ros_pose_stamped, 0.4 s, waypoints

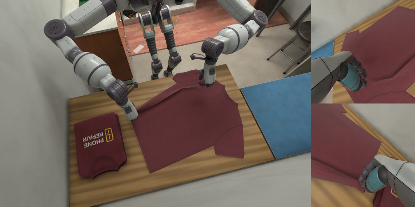R 642 -473 874, -36 0 -93, 93 1 -36, 0, tips 21 58 149, 32 66 153, 6 66 153. L 636 2 921, -34 1 -94, -94 0 34, 4, tips 20 -45 153, 30 -69 155, 6 -69 155. Base. Camera 1040 -431 1801, -39 11 -92, 38 92 -5
right_pose: {position: {x: 0.6423, y: -0.4726, z: 0.8745}, orientation: {x: -0.692, y: -0.699, z: 0.127, w: 0.129}}
right_gripper: {position: 0.0000}
right_thumb: {thumb_x: 0.0206, thumb_y: 0.0578, thumb_z: 0.1494}
right_index: {index_x: 0.0317, index_y: 0.0660, index_z: 0.1535}
right_middle: {middle_x: 0.0059, middle_y: 0.0663, middle_z: 0.1532}
left_pose: {position: {x: 0.6359, y: 0.0021, z: 0.9211}, orientation: {x: 0.696, y: -0.697, z: -0.124, w: 0.120}}
left_gripper: {position: 0.0038}
left_thumb: {thumb_x: 0.0199, thumb_y: -0.0452, thumb_z: 0.1526}
left_index: {index_x: 0.0304, index_y: -0.0693, index_z: 0.1552}
left_middle: {middle_x: 0.0058, middle_y: -0.0694, middle_z: 0.1551}
base: {forward: 0.0000, left: 0.0000, turn_left: 0.000}

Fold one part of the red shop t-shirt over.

right_pose: {position: {x: 0.6419, y: -0.4724, z: 0.8750}, orientation: {x: -0.693, y: -0.698, z: 0.127, w: 0.129}}
right_thumb: {thumb_x: 0.0261, thumb_y: 0.0826, thumb_z: 0.1366}
right_index: {index_x: 0.0285, index_y: 0.0466, index_z: 0.1441}
right_middle: {middle_x: 0.0068, middle_y: 0.0574, middle_z: 0.1485}
left_pose: {position: {x: 0.5805, y: -0.0009, z: 0.9052}, orientation: {x: 0.700, y: -0.701, z: -0.096, w: 0.092}}
left_gripper: {position: 0.0094}
left_thumb: {thumb_x: 0.0212, thumb_y: -0.0434, thumb_z: 0.1530}
left_index: {index_x: 0.0295, index_y: -0.0725, index_z: 0.1541}
left_middle: {middle_x: 0.0054, middle_y: -0.0726, middle_z: 0.1541}
base: {forward: -0.0001, left: 0.0002, turn_left: 0.000}
